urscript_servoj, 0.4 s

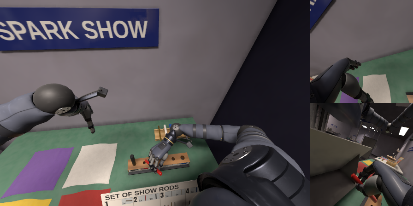R joints 16 61 -49 111 123 -61 -78, 279 -146 959, -32 43 -85, -2 89 46, 10, tips 15 33 125, 22 60 127, 4 57 126, -13 50 122, -28 52 109. L joints 89 28 -76 113 57 -97 79, 518 48 1204, 0 0 -100, -100 0 0, 96, tips 15 12 123, 21 -106 124, 4 -106 125, -13 -107 122, -28 -104 102. Torso joints 830. Base. Head -30 40. Camera 124 -43 1551, 66 -39 -64, -50 -86 0
servoj([0.2752, 1.0691, -0.8618, 1.9308, 2.1467, -1.0616, -1.3622]) # right
rq_move(228) # right
set_thumb([0.015, 0.033, 0.125]) # right
set_index([0.022, 0.060, 0.127]) # right
set_middle([0.004, 0.057, 0.126]) # right
set_ring([-0.013, 0.050, 0.122]) # right
set_little([-0.028, 0.052, 0.109]) # right
servoj([1.5546, 0.4882, -1.3300, 1.9773, 1.0012, -1.7015, 1.3790]) # left
rq_move(0) # left
set_thumb([0.015, 0.012, 0.123]) # left
set_index([0.021, -0.106, 0.124]) # left
set_middle([0.004, -0.106, 0.125]) # left
set_ring([-0.013, -0.107, 0.122]) # left
set_little([-0.028, -0.104, 0.102]) # left
set_torso([0.830])
set_base([0.000, 0.000, 0.0000])
set_head([-0.5290, 0.6988])

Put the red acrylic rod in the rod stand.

servoj([0.2242, 1.0701, -0.8283, 1.9139, 2.2607, -0.9387, -1.2047]) # right
rq_move(255) # right
set_thumb([0.016, 0.047, 0.121]) # right
set_index([0.021, 0.051, 0.124]) # right
set_middle([0.004, 0.052, 0.123]) # right
set_ring([-0.013, 0.050, 0.121]) # right
set_base([0.000, 0.000, 0.0001])
